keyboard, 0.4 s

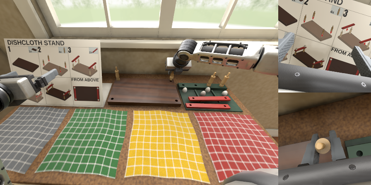R 187 329 533, 2 82 57, 100 0 -4, 20. L -337 190 298, -13 21 97, 99 0 14, 110. Base. Head -18 42. Camera 407, 0 67 74, 100 0 0

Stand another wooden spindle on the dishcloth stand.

R> f2 x20
